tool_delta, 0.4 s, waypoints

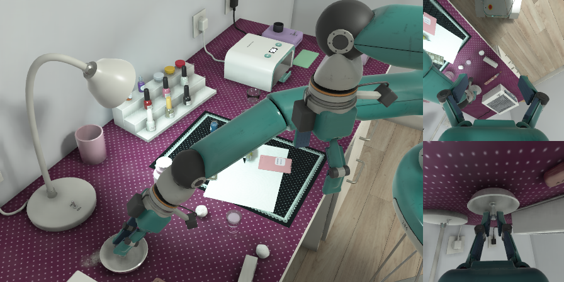R -181 725 528, -62 77 -16, 25 0 -97, 13. L 166 462 483, 0 100 0, 25 0 -97, 96. Camera 777, 0 65 76, 100 -1 0

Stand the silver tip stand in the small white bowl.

R505500506500500500511 L500500500500500500500
